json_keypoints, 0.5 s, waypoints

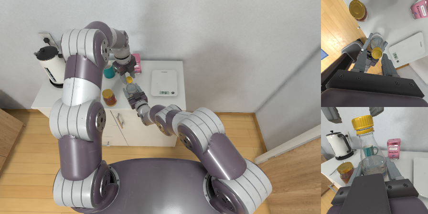R 585 181 120, 86 51 -4, 51 -86 0, 62. L 561 172 235, 0 -1 -100, 76 -65 1, 43. Camera 14 3 864, 52 1 -85, 2 -100 0
{"right": {"points": [482.2, 120.2, 125.1, 564.5, 216.6, 119.9, 606.3, 146.0, 120.2]}, "left": {"points": [560.5, 172.9, 354.5, 584.8, 151.8, 234.7, 537.0, 192.7, 234.3]}}

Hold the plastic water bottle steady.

{"right": {"points": [550.8, 116.0, 132.5, 634.4, 210.3, 127.1, 673.7, 143.9, 127.5]}, "left": {"points": [506.6, 176.6, 389.8, 530.3, 155.8, 270.0, 482.9, 196.3, 269.7]}}
